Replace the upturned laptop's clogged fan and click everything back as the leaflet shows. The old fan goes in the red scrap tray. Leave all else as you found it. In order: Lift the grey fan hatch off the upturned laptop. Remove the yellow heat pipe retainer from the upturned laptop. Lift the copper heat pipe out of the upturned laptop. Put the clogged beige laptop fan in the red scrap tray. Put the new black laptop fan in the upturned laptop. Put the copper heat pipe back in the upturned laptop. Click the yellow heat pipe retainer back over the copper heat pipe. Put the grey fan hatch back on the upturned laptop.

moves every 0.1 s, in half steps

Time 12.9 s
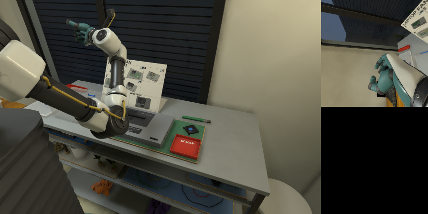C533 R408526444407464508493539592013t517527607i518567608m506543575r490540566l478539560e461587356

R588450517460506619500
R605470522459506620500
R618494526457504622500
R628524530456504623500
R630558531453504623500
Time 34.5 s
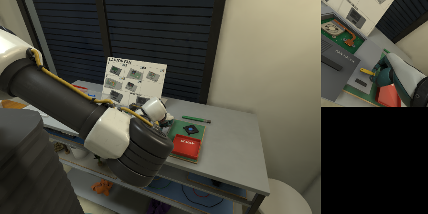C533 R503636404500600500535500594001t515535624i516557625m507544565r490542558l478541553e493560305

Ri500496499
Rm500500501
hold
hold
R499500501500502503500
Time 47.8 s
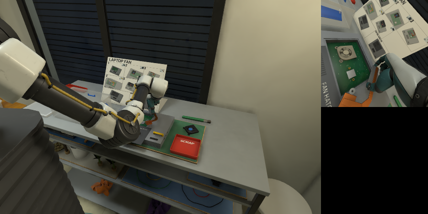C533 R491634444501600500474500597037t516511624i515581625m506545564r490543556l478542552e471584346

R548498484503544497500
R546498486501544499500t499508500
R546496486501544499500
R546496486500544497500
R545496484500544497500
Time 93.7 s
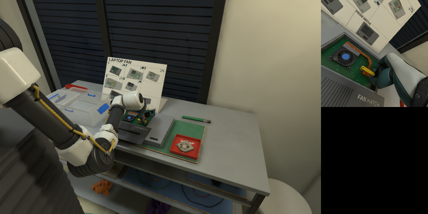C533 R483642433505600502538496593009t515530624i515563626m506544565r490542560l478541554e454597331

R497476500l501498503
R499472501m500498504r500500502l501499504
R500480500m500498504r500500502l501499503
Rm500499504r500500502l500500502
Rr500500502l500500502
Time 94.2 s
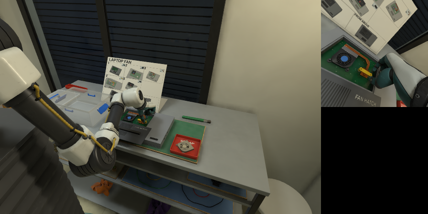C533 R483639434505600502538496593008t515530624i515564626m506542571r490541563l479539558e455596331

Rm500500502r500500502
R494498500t500504500i501494500m500501503r500499502
R489498503497498503500r500499502
R483498506497498506500t499504500i500493500
R481496509497496506500t499504500i500493500
R481496509497496506500t500504500i501493500
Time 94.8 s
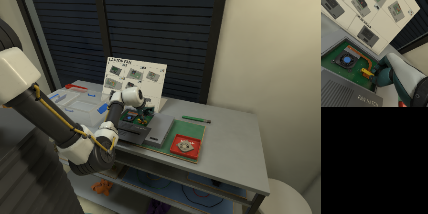C533 R480639434502600501537498593001t515535624i516557626m506543574r490540566l479539560e454597333

R483500506499496504500t500504500i501494499
R487506505499498504500t500504500
R493512502t500504500
R496512502t500505500
R499516499t500503499i500499500
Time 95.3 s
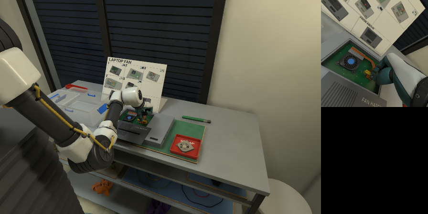C533 R478640436500600500535500594000t515538625i517549625m506543574r490540566l479539560e453597334

R499520499t500504499
R499526499t501506498i501497499r500500499
R499532499t502520493i503483493m500500497r500500497l501500497
hold
Rm500500497r500500497
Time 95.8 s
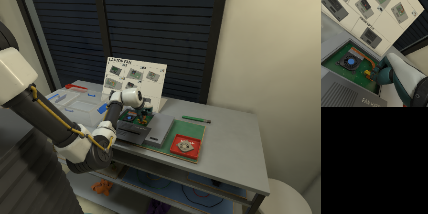C533 R478641436500600501535498594000t514538625i518548625m506544572r490540564l479539558e452597335

R498518496i503482492m500500497r500500497l501500497
R500504494m500500497
R505496494m500500497r500500497
R512490492t503519493m500500497r500500497l500500498
R521490487m500500497l500500498
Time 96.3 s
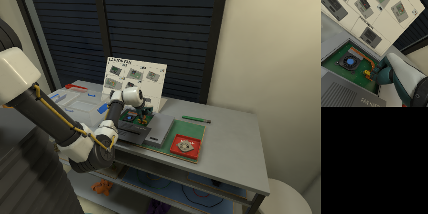C533 R479640436499600500535500594000t514538625i517547624m506544568r490540560l479539555e454596334

R524494486t502506498i500499500m500501498r500501499l500501499
R515496490m500500502r500501501l500501501
R506496497m500500504r500501503l500500503
Rt503519493i503483493m500500501r500501501l500500501
Rm500501498r499501498l500501498
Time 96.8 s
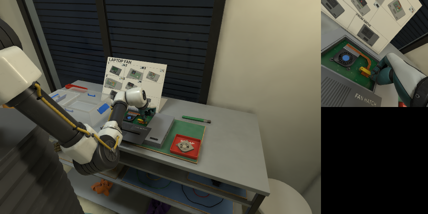C533 R483640434500600500535500594000t514540624i517549625m506544568r490541561l479540555e458595332

Rt503518493m500500497l501501498
R499496499t503507498i501495498m500500497l500500498
Rt502503498i500500499m500499500r500500501l501500500
Rt502496499i499508501m500499505r500499504l500500503
Rt501490500i499514501m500499508l500499504
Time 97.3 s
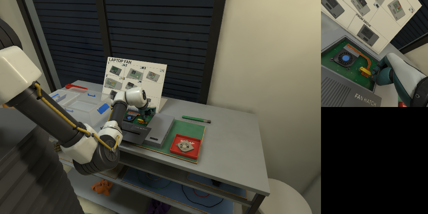C533 R483639433500600500535500594000t514539624i517551625m507543567r490541560l479541554e458595332

Rt501490501i499514501m500500506
Ri499509500m500500502r500500502
Rm500500502r500500502l501500502
Ri499501500m500500502r500500502
Rr500500502
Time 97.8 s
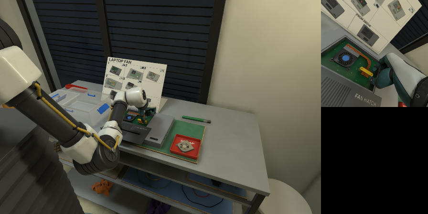C533 R483639433500600500535500594009t515529624i516564626m507543574r490541564l479540558e458595332

R497504500t500501500r500500502l500500501
R497512500
R497516500l500499501
R499514499
R500508500
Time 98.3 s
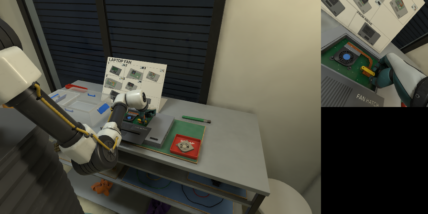C533 R483643434500600500535500594009t515530624i515565626m507543574r490541566l478539559e457596332

hold
Ri500499500
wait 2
Rt501505500i501494500
hold
Rt500505500i500494500
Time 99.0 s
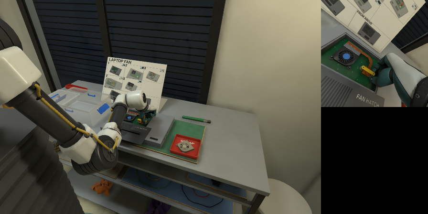C533 R483643434500600500535500594003t515533625i516561626m507543574r490541566l478539560e456596332

Rt500505500i500492500
Rt500501500i501492500
Rt500502500
Rt501510497i502488496m500500499r500500499
Rt503520492i504480491m500500497r500500497l501501498
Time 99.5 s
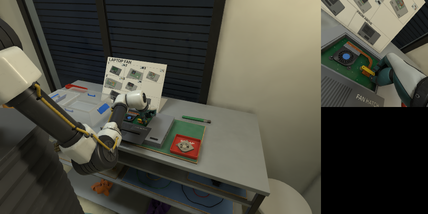C533 R483643434500600500535500594000t515535625i516556627m507543574r490541566l478539559e456596332

Rt503528488i505473486
Rt503524490i503476488m500500497r500500497l501501497
R493496502t502526489i501474487m500500497r500500497
R494492500m500500497l501500498
R497492500m500500497r500500497l500500498
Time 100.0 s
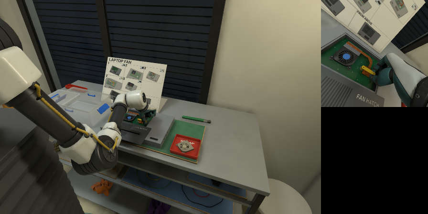C533 R483642434500600500535500594000t516537624i517556626m507543569r490541561l479540556e456596332

Rm500500497l500500498
hold
Rm500500497r500501497l500501498
hold
hold
R499500499t503525489m500501498r500501498l500501498
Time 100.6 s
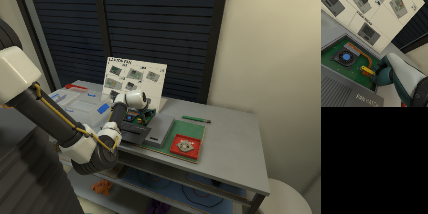C533 R483642434500600500535500594000t516537624i517556626m507543565r490541557l478541552e457596332

R499502499
hold
hold
Rt502515495i502484494r500501500
Rt500503499i500497499r500500501
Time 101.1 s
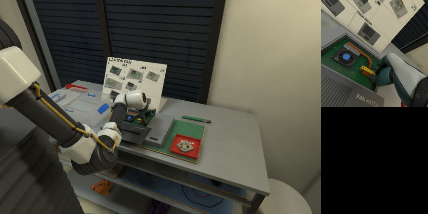C533 R483642434500600500535500594000t516537624i517556626m507544563r490542556l478542551e457596332

Rt500498500i500502500r500499500
Rt500497500i500504500r500499500
R497500500t500494500i499508500m500500502r500500501l500499501
Rt500493500i499508499r500498503
Rt500493500i498508499m500499507r500499506l501498505
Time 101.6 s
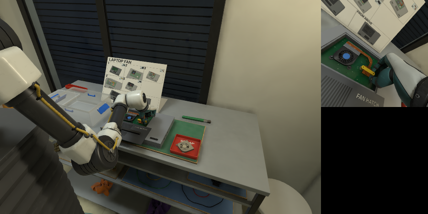C533 R483643433500600500535500594008t515530624i516562626m507544565r490541557l478541552e457596332

Rt500496500i498505499m500499504r500499504l501499504
R499494501t499501500r500500503l501498504
R499486501i500498500m500499504r500500502l500500504
R497478500i500497501l500500504
R499474499t500502500r500500502
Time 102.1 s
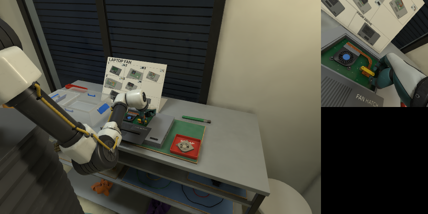C533 R483642434500600500535500594011t515529624i515566625m507543571r490540563l479539558e457595332

R499478499m499501502r500500502
R499486499r500500502
Rr500500502
Rm500501501
hold
Rt500503500i501495500
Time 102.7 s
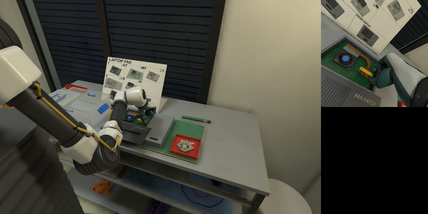C533 R483639433500600500535500594009t515530624i515564626m506544574r490540566l479539560e458595332

R492498503t500505500i501494500
R486496506t500505500i501494500
R479496508t500505500i500494500
R478496509t500505500i500494500
R480502506t500505500i501494500
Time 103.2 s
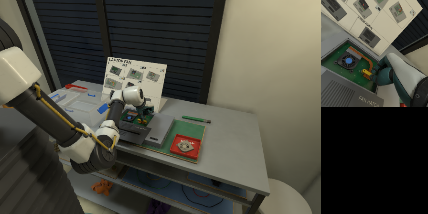C533 R479639435500600500535500594000t515538625i516555626m506544574r490540566l479539560e455596334

R486506503t500505500i501495499
R493510502t500505500
R496512502t500504498i501494498
R497514500t501510496i502488496m500500498r500500498l500500498
R499518499t502516493i503483493m500500497r500500497l501500497
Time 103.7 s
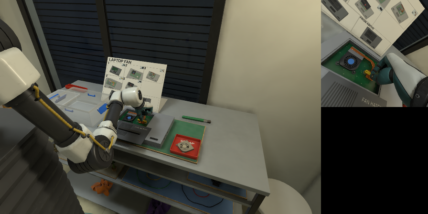C533 R478640436500600501535499594000t515540624i517551625m506544573r491540565l478539559e453597334

R499524499t502518493i503482492m500500497
R497530497m500500497r500500497l501501497
R497536497m500500497r500500497
R497540497i503484493m500500497l500500498
R498542496m500500497r499500497l500500498
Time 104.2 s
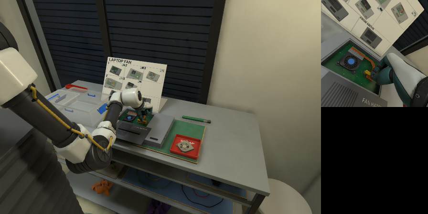C533 R478641436501600502535498594000t514540624i517549625m506544569r491540561l479540555e452597335

R498540496m500500497l500500498
R498528496m500500497r500501497l500501498
R498512496m500500497l500501498
R503500494m500500497r500501498
R508490491m500501498r500501499l500501499
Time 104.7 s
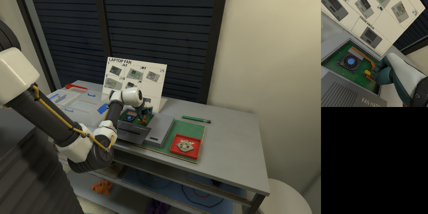C533 R478640436500600500535500594000t514540624i517549625m506544563r490541557l478541552e453597335

R517488488l500501499
R524490486r499501499
R521494489r499501499
Rr499501499
Rr500501499
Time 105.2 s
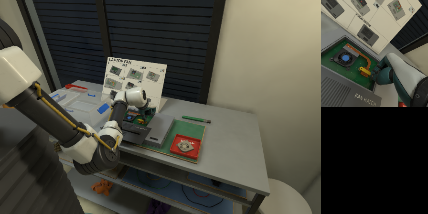C533 R483640434500600500535500594000t514541624i517549625m506545563r490542556l478542551e458595332

hold
R497498500r500501500
Rt503515495i503485494m500500499r500501499
Rt501505498i501495498m500501498r500501498l500501498
Rt501502499i501498499m501500500r500500501l500499500
Rt501502499i501501500m500499504r500499503l501498503
Rt501504499m500498507r500498506l501498505
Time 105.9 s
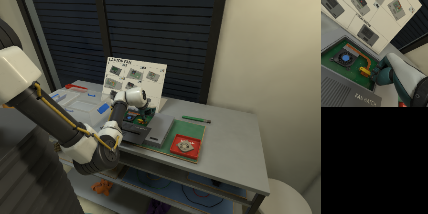C533 R483640434500600500535500594000t514538624i517548625m507545562r490543555l478542550e458595332

Ri500501500m500499506r500498505l501499505
Rm500500504r500499504
Ri500501500m500500502
Rm500500502l500499501
Rt501503499i500503501r500500501
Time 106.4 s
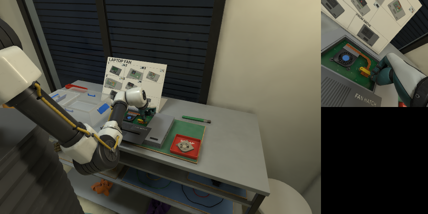C533 R483640434500600500535500594000t514538625i518549625m506544570r490541562l479540556e458595332

Rt500497499i499509501m500500503r500500502l500500502
Rt500491500i498516502m500500503r500499503l500500502
Rt500490500i499515501m500500503r500499503
Rt500493500i498512499r500500502l500500501
Ri499505498r500500501l501500501
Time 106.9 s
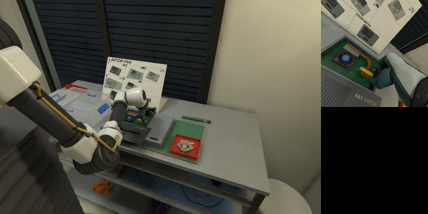C533 R483640434500600500535500594009t514529624i516563627m507544574r490540566l478539558e458595332

Ri499502499
Rt500501500
R496502499
R496510499
R497516497
R499516499
